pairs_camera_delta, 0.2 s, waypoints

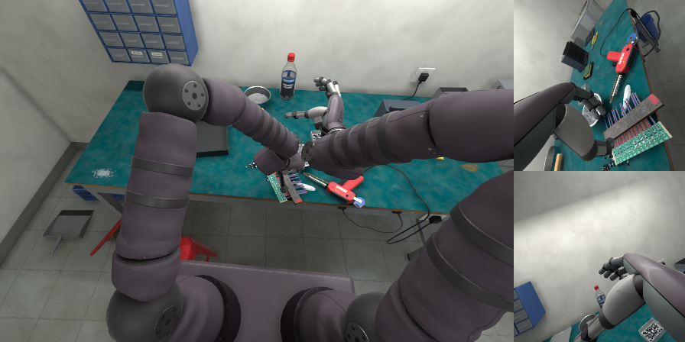R 135 -209 687, -57 -45 69, 66 -75 5, 114, tips 15 -24 137, 21 109 141, 4 109 141, -13 110 136, -28 111 118. L 115 6 918, -12 29 95, -91 36 -22, 44, tips 15 -13 139, 23 -72 140, 6 -72 141, -9 -32 70, -22 -32 62. Camera 868, 0 -56 -83

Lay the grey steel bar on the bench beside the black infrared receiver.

R: position x=+0 y=+0 z=+0 rotation rx=+0.0 ry=+0.0 rz=-0.1 | L: position x=+16 y=+15 z=+13 rotation rx=+2.9 ry=+3.1 rz=+3.6 grip=+1 thumb thumb_x=+0 thumb_y=-1 thumb_z=+0 index index_x=+0 index_y=+0 index_z=+0 middle middle_x=+0 middle_y=+0 middle_z=+0 ring ring_x=+0 ring_y=+0 ring_z=+0 little little_x=+0 little_y=+0 little_z=+0
